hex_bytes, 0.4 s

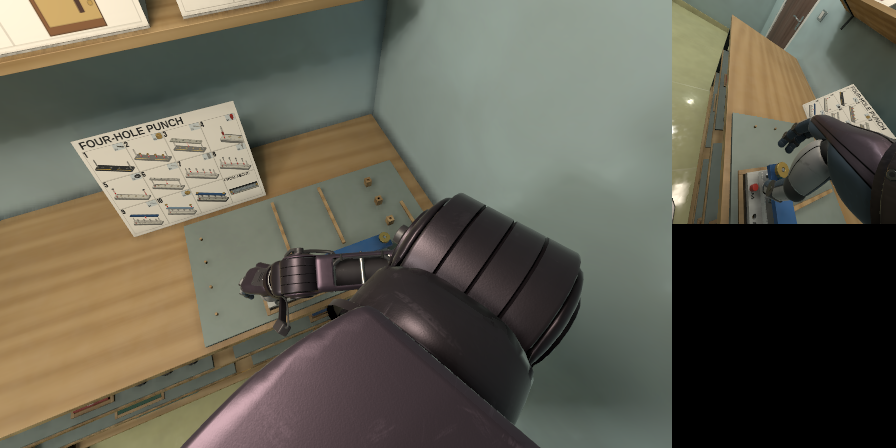R -153 630 181, 0 100 -1, -95 0 31, 45, tips 12 11 104, 20 68 105, 5 68 105, -9 34 56, -18 33 50. Base. Head -48 60. Camera 827, 0 87 50, 100 0 0

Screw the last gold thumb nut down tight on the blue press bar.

done
